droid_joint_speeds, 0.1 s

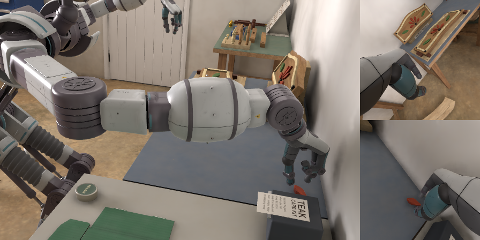R joints 127 50 -87 65 95 -56 -10, 967 -422 62, 0 0 -100, 93 38 0, 16, tips 21 32 153, 23 84 155, 9 54 93. L joints 149 111 -87 104 109 -85 -34, 454 681 176, 0 0 -100, -86 51 0, 13, tips 21 -34 153, 23 -81 155, 9 -54 93. Torso joints 276. Camera 721 -1272 609, -9 89 -44, 99 12 6

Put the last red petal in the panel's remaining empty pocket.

[-0.05, -0.07, 0.00, -0.02, -0.05, 0.05, 0.05, 0.86, 0.000, 0.000, 0.000, 0.000, 0.000, 0.000, 0.000, 0.000, 0.000, 0.00, 0.00, 0.00, -0.01, 0.00, 0.00, 0.00, 0.89, 0.000, 0.000, 0.000, 0.000, 0.000, 0.000, 0.000, 0.000, 0.000, 0.000]
